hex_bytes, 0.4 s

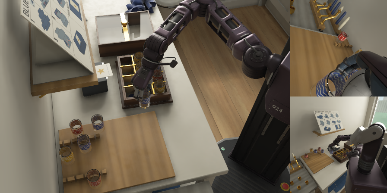R -3 943 742, 0 100 0, -58 0 -82, 38, tips 13 12 104, 20 63 105, 5 62 105, -9 35 47, -18 35 43. Base. Camera 1102, 0 79 61, 100 0 0

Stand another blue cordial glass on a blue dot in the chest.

552462810800800800B878067E580C7FE80C80180280D80D800800800800800800800800800
